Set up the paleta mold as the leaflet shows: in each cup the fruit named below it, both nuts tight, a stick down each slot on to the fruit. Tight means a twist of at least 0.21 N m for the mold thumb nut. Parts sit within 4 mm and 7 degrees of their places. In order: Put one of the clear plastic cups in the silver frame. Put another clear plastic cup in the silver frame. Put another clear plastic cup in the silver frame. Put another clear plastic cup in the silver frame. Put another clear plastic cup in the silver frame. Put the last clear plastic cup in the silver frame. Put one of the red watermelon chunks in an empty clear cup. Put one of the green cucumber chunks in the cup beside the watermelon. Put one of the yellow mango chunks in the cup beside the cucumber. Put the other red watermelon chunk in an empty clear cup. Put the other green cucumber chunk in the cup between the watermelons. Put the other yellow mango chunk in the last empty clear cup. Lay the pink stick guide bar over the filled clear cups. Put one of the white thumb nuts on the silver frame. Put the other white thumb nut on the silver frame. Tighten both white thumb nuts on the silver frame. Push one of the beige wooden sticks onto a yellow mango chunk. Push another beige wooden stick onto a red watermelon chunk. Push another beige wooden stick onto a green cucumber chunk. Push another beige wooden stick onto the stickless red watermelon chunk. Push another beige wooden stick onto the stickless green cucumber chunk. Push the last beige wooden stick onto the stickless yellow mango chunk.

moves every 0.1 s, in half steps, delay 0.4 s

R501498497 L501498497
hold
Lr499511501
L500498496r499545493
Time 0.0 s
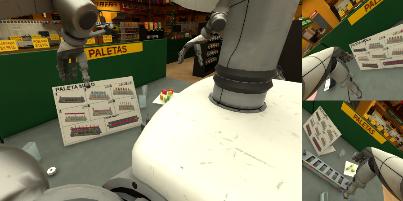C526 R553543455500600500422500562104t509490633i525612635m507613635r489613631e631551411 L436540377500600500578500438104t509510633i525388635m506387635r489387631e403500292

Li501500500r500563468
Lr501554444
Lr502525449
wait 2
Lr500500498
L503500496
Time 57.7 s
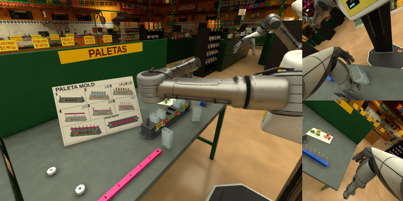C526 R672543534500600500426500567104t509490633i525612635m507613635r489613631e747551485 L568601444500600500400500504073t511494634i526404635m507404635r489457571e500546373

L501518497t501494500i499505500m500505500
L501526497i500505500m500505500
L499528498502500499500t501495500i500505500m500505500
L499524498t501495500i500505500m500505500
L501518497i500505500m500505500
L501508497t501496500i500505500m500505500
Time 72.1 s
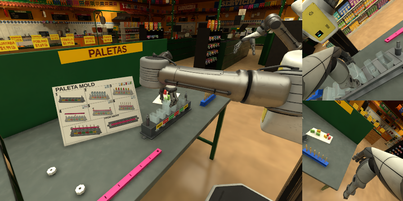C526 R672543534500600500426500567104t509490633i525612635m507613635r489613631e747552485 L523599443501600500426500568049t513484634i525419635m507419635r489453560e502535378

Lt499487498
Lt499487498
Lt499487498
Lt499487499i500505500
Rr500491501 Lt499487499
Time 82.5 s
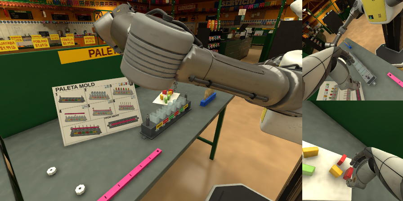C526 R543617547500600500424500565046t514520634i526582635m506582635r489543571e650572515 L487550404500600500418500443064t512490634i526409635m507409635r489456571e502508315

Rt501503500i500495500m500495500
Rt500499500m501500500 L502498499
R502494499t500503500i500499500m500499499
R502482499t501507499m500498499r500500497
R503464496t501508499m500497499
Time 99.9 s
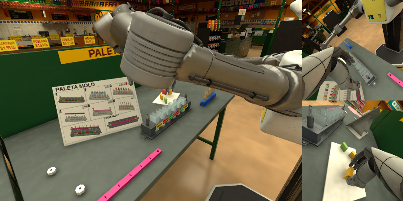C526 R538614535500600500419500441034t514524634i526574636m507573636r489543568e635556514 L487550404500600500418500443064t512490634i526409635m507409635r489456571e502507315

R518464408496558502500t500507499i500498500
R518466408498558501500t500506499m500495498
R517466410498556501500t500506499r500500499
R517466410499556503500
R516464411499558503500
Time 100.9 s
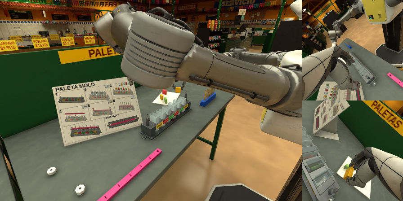C526 R547592491499600500406499535033t514524634i525573636m507572636r489545564e654545521 L488550404500600500418500443064t512490634i526409635m507409635r489456571e502508315

R504522482501512497500
R504516496
Rt500506499
R502500499499500498500t500506499
R502498499t500506499
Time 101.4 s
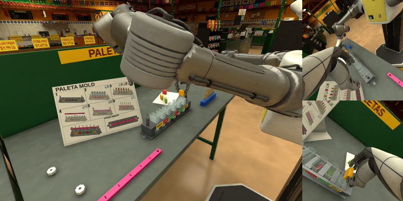C526 R550592475499600500425499566033t514524634i525573636m507572636r489545564e638548517 L487550404500600500418500443064t512490634i526409635m507409635r489456571e502508315

Rt500507499
Rt500507499
Rt500507499
Rt500506499
Rt500506499
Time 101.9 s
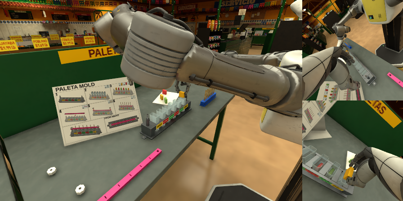C526 R550594474500600500426500567033t514523634i525573636m507572635r489545564e636549516 L487550404500600500418500443064t512490634i526409635m507409635r489456571e502508315

R503498501t500506499
Rt500506499
Rt499507499
Rt499507499
R505500502t499506499
R507504505t499506499
R507506505t499506499
R505506502t499507499
R503506501t499507499
R502508499t499506499
R502512499502502499500t499506499
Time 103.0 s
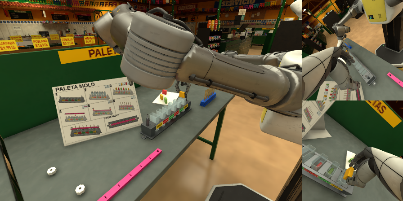C526 R550594475500600500426500567033t514523634i525573636m507572635r489545564e637550516 L487550404500600500418500443064t512490634i526409635m507409635r489456571e502508315

R502516499504502500500t499506499
R504520498504502500500t499507499
R504520498t499507499
R502512499t499506499
R503504501t499506499
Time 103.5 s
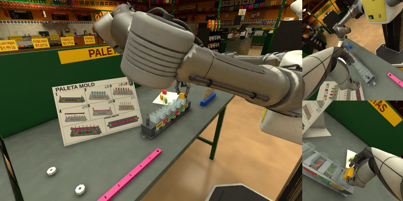C526 R550597475500600501426500568033t514523634i525573636m507572635r489545564e637551516 L487550404500600500418500443064t512490634i526409635m507409635r489456571e502508315

Rt499506499
Rt499506499
Rt499506499
Rt499503499i500499499m500498499
R502496499t500501500i500499500m500499500
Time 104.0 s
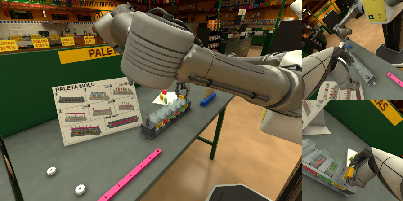C526 R550601475501600502427499568033t514523634i525573636m507572635r489545564e637554515 L487550404500600500418500443064t512490634i526409635m507409635r489456571e502508315

Rt500499500i500501500m500501500
Rm500501500
R503496501t500499500i500502500m500501500
Rt500499500i500502500m500501500
Rt499496500i500506500m500505500
Rt499493500i500509500m500511500r500499504
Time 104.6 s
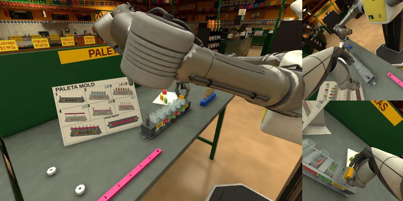C526 R550601475501600502427499568036t514522634i526574635m507573636r489545564e636554515 L487550404500600500418500443064t512490634i526409635m507409635r489456571e502508315

R503488501t499491500i500511500m500513500r500499505e498488501
R503474501t499495500r500499506e496476502
R499460512t500499500
R492450533r500500502
R483462560r500500501
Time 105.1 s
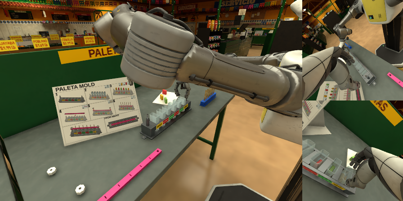C526 R550600475501600502427499568049t513517635i526582635m507581636r489544566e637554515 L487550404500600500418500443064t512490634i526409635m507409635r489456571e502508315

R477492583r500500501
R473516597
R472528599
R472530599499500503500e515510503
R471530598e510508502
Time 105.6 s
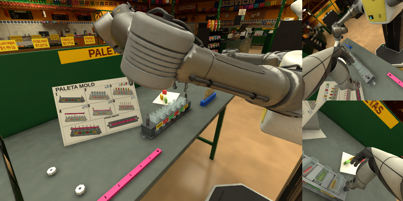C526 R547591485501600502427499568057t513514634i526587635m507588636r489544571e639547517 L487550404500600500418500443064t512490634i526409635m507409635r489456571e502508315

R473530597
R473532597499500503500
R474534599
R471534598
R474532590
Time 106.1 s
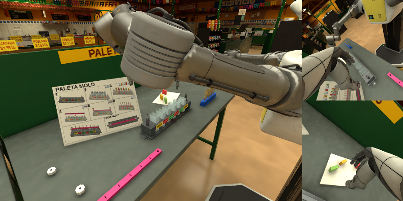C526 R538599512501600501427500568057t513514634i526587635m507588636r489544571e644548518 L487550404500600500418500443064t512490634i526409635m507409635r489456571e502508315

R480532575e470516489
R485532555e474516489
R491528531e479516490
R498518514
R502508504501500502500
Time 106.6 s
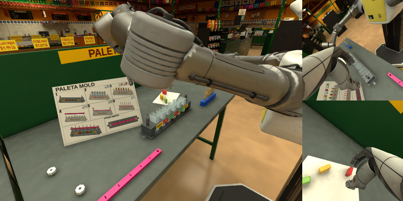C526 R530608538501600500427501568057t513514634i526587635m507588636r489544571e640552517 L487550404500600500418500443064t512490634i526409635m507409635r489456571e502507315

hold
hold
hold
hold
hold
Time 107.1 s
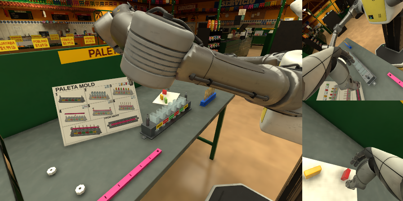C526 R529613544500600500427500568057t513514634i526587635m507588636r489544571e636555515 L487550404500600500418500443064t512490634i526409635m507409635r489456571e502507315

R501498497
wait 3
R502506499t501503500i500497500m500496500
R502514499500498500500t501505500i500495500m500494500
R502518499i500495500
R502518499t501505500i500495500m500494500
R502516499t501504500i500495500m500494500
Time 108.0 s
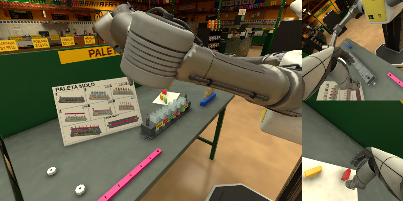C526 R528613544500600500427500568057t513514634i526587635m507588636r489544571e636555515 L487550404500600500418500443064t512490634i526409635m507409635r489456571e502507315

R503512501t501504500i500495500m500494500
Rt501505500i500495500m500494500
Rt501505500i500495500m500494500
Rt500502500i500495500m500497500
Rt500500499i500495500m500499499
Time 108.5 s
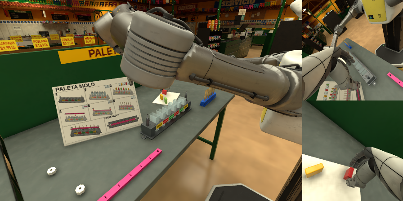C526 R528618544500600500426500567043t514521634i526580635m507579636r489544571e636558514 L487550404500600500418500443064t512490634i526409635m507409635r489456571e502507315

Rt501505499i500499500m500497499
R504496498t501510498i500499499m500496498r500500497
R503482496t501510499m500496499
R501466493t501508499i499498499r500500497
R498454470t501507499r500500497
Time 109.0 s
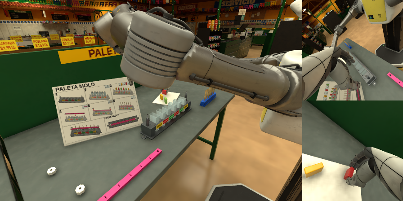C526 R528619544500600500426500567036t514522635i526574636m507574636r489544571e636558514 L487550404500600500418500443064t512490634i526409635m507409635r489456571e502507315

R495448442t501507499i499497500r500500497
R491454417e488478499
R488466401t501507499r500501498
R486472393
R488474392
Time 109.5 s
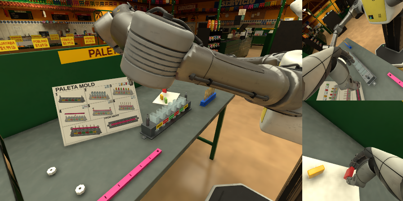C526 R528613541500600500426500568034t514524634i525575635m507574636r489544567e636556515 L487550404500600500418500443064t512490634i526409635m507409635r489456571e502507315

R487476390
R487476390e457492481
R487474390
R488474392
R488476392
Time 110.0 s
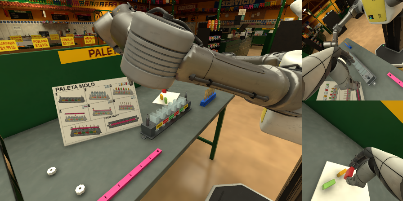C526 R524604515500600501426499568034t514524634i525575636m507574636r489545564e632552514 L487550404500600500418500443064t512490634i526409635m507409635r489456571e502508315

R488476392e443492466
R488474392e441488463
R489476394e438490457
R489476394500498500500e438492453
R489476394e438492448
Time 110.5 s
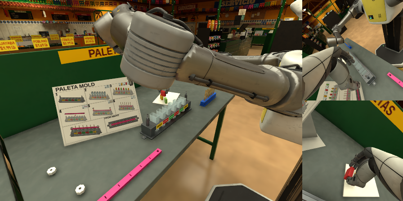C526 R520597486500600501426499568034t514524634i525575636m507574636r489545564e620551508 L487550404500600500418500443064t512490634i526409635m507409635r489456571e502507315

R488476392e437492442
R490482395e441492440
R491494406
R492508423
R496518453
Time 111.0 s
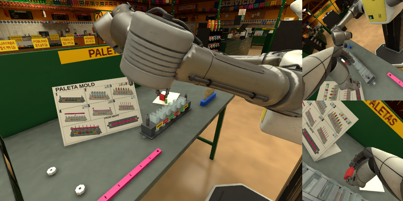C526 R516591456500600501426499567034t514524634i525575636m507574636r489545564e604548497 L487550404500600500418500443064t512490634i526409635m507409635r489456571e502507315

R501522479
R503514496
Rt500507499i500497499r500500499
Rt500507499
Rt500507499
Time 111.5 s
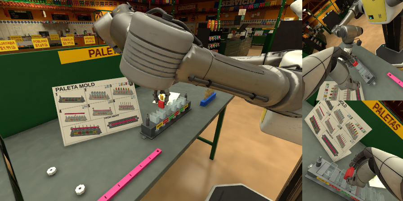C526 R513591433500600501426500567034t514524634i525575636m507574636r489545564e592549483 L487550404500600500418500443064t512490634i526409635m507409635r489456571e502507315

Rt500507499
Rt500507499
Rt500507499
R504498503t500507499
Rt500507499
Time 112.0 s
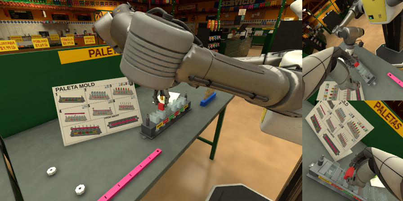C526 R513593433500600500426500567034t514524634i526575635m507574636r489545563e591550483 L487550404500600500418500443064t512490634i526409635m507409635r489456571e502507315

Rt500507499
Rt500507499
Rt500507499
Rt500507499
R502502499t500507499
R502504499t500507499
R503506501t500507499
R503508501t500507499
R503508501t500507499
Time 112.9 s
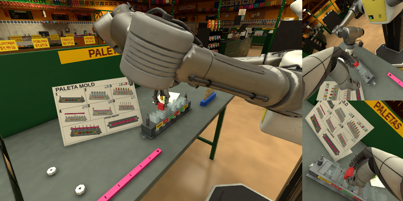C526 R513593433500600500426500567034t514524634i526574635m507574636r489545563e592550483 L487550404500600500418500443064t512490634i526409635m507409635r489456571e502507315

R502512499t500507499
R504516498t500507499
R504518500500502500500t500507499
R503518501t500507499
R503512501t500507499
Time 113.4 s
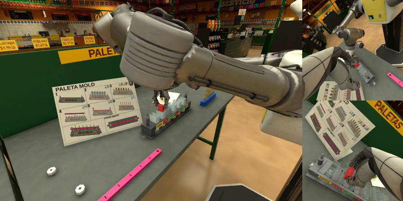C526 R513596433500600500426500567034t514524634i526574635m507574636r489545563e592551483 L487550404500600500418500443064t512490634i526409635m507409635r489456571e502507315

R503504501t500507499
Rt500507499
Rt500507499
Rt500507499
Rt500504500i500499500m500498500
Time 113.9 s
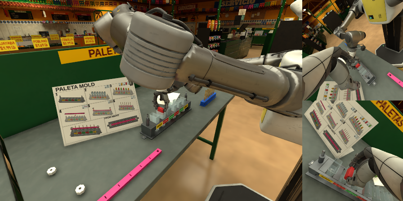C526 R513601433500600500426500568034t514524634i526574635m507574636r489545563e592554482 L487550404500600500418500443064t512490634i526409635m507409635r489456571e502507315

Rt500500499i500499500m500499500
R504496500t500499500i500501500m500501500
Ri500501500
R502496499t500499500i500502500m500502500
R502496499t500499500i500502500
Rt499496500i500505500m500505500r500500501
R503496501i500506500m500507499r500499504
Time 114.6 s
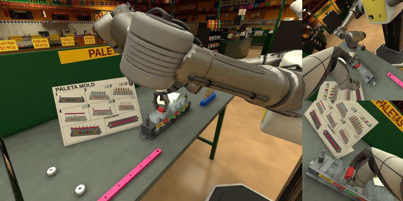C526 R513601433500600500426500568036t514523634i526575635m507575636r489545563e592555482 L487550404500600500418500443064t512490634i526409635m507409635r489456571e502507315

R504488503r500499506e498488501
R504476504500498500500r500499505
R506470517500492500500r500500504
R511470539500484500500r500500502
R515476564498476501500t500501500
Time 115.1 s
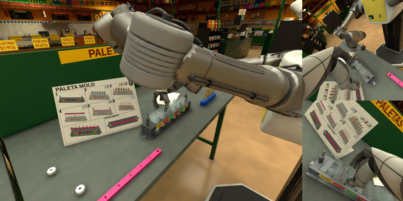C526 R513600433500600500426500568045t513519634i526580636m507580636r489544565e592554482 L487550404500600500418500443064t512490634i526409635m507409635r489456571e502507315

R519492582498470501500m500499500
R521504590500466500500
R522506592500466500500e575496565
R522508592498466501500e577494560
R519510591498464501500
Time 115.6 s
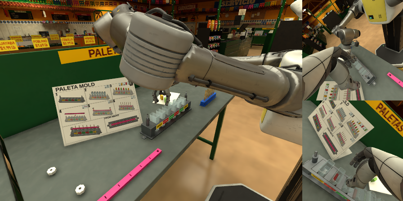C526 R514594441500600500419500559049t513518634i526582636m507583635r489544571e598550491 L487550404500600500418500443064t512490634i526409635m507409635r489456571e502507315

R520510593498464501500
R521510595498466501500
R522512592500466500500
R522510592500466500500
R520516588498466501500
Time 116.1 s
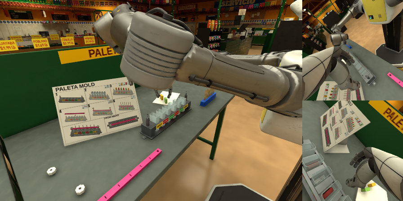C526 R519596466500600500404500529047t513519635i526582636m507582635r489544571e619549508 L487550404500600500418500443064t512490634i526409635m507409635r489456571e502508315

R517528583498468501500
R516540571500474500500
R512548550500482500500e504516500
R509548527500490500500e496518497
R505538511
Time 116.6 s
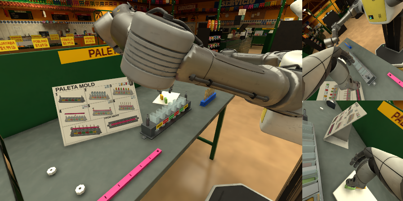C526 R524600491500600500400500496047t513519635i526582636m507582635r489544571e636547516 L487550404500600500418500443064t512490634i526409635m507409635r489456571e502508315

R503522501
hold
R504500498
hold
hold
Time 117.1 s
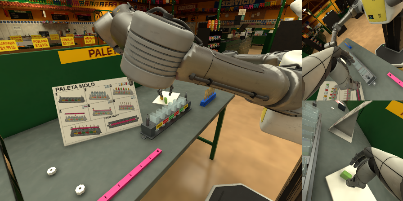C526 R527612503500600499402500481047t513519635i526582636m507582635r489544571e638550517 L487550404500600500418500443064t512490634i526409635m507409635r489456571e502507315

R503500501501504502500t501504500i500496500m500497500
R503502501501508502500t501506500i500495500m500495500
R504504500501506502500i500495500
R504506498t501505500i500495500m500495500
R502504499t501505500i500495500m500495500
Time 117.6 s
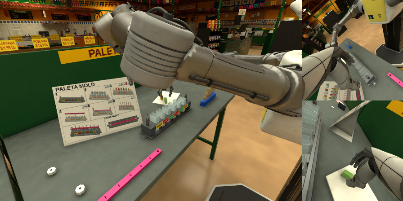C526 R527613503500600500402500481047t513519635i526582636m507582635r489544571e638551517 L487550404500600500418500443064t512490634i526409635m507409635r489456571e502507315

R502504499t501505500i500495500m500495500
R502510499t501505500i500494500m500495500
R504516498t501505500i500495500m500495500
R504516500t501505500i500494500m500495500
R503512501t501505500i500494500m500495500
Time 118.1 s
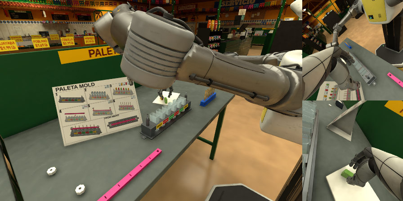C526 R527615503499600500401499485033t515527635i526575636m507575635r489544571e639552517 L487550404500600500418500443064t512490634i526409635m507409635r489456571e502507315

R502506499t501505500i500494500m500495500
Rt501505500i500494500m500495500
Rt500501500i500499500m500495500
Rt500505498i499497499m500499499
Rt501508497i499497498m500499498r500500497
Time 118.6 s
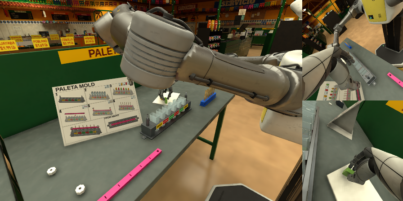C526 R527619503499600500401499485017t516534635i526566636m507567635r489544571e639555516 L487550404500600500418500443064t512490634i526409635m507409635r489456571e502507315

R503496501t501508498
R502484499t501508498i499495499m499497499r500500497
R503468496r500500497
R503446492500498500500
R503430483500494500500t501507498r500501497
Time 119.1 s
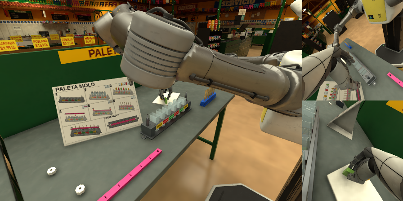C526 R527619503499600500401499485013t516536634i526564636m507565635r489544570e639555516 L487550404500600500418500443064t512490634i526409635m507409635r489456571e502507315

R501424462500488500500e489454501
R498428438499482498500
R496442421499474498500
R496458408500468500500
R495468402500468500500
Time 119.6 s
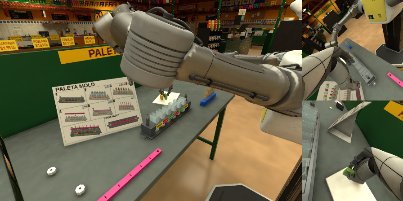C526 R527608502499600500402499483012t516536634i526564636m506565635r489544565e639549517 L487550404500600500418500443064t512490634i526409635m507409635r489456571e502507315

R495474402499468498500t500507498r500501499
R494474400499466498500t500507498
R496476399500466500500t500507498e451486478
R495478402498468501500t500507498
R495484406498470501500t500507498
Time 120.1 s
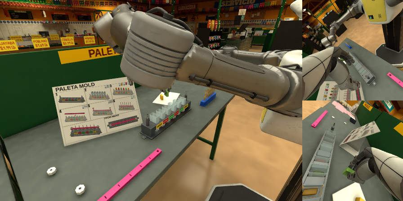C526 R525594480499600501409500459012t516536634i526564636m506565635r489545564e633541515 L487550404500600500418500443064t512490634i526409635m507409635r489456571e502507315

R498498420500474500500t500507498
R500512437499480498500t500507498
R499520462498488501500t500507498
R501520484498494501500t500507498
R504512496t499507498
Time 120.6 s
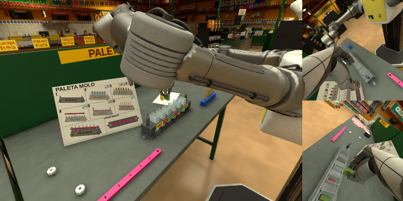C526 R523589453499600501425500433012t516536634i526563636m506565635r489546563e620538509 L487550404500600500418500443064t512490634i526409635m507409635r489456571e502508315

Rt499507498
Rt499507498
Rt499507498
R503498501t499507498
R503502501496504500500t499507498
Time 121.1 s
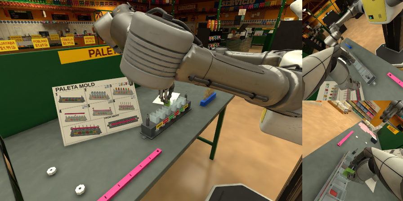C526 R522593443500600500433500426012t516536634i526563636m506565635r489546563e615542506 L487550404500600500418500443064t512490634i526409635m507409635r489456571e502508315

R503504501493506499500t499507498
R503506501t499507498
R503506501498502501500t499507498
R502508499t499507498
R503510501t499507498
R504514500t499507498
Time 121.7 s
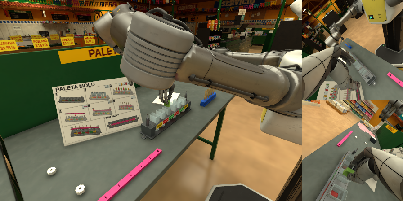C526 R522594443500600497431498427012t516536634i526563636m506565635r489546563e615543506 L487550404500600500418500443064t512490634i526409635m507409635r489456571e502508315

R504518500t499507498
R504518498t499507498
R502516499t499507498
Rt499507498
Rt499507498
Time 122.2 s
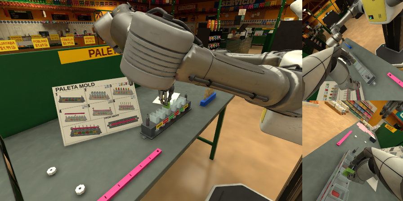C526 R522597443500600496431497428012t516536634i526563636m506565635r489546563e616545506 L487550404500600500418500443064t512490634i526409635m507409635r489456571e502508315

R504498500t499507498
Rt499507498
Rt499505499i500496499m500498500
Rt500502500i500499500m500499500
Rt500499500i500501500m500501500
R503496501
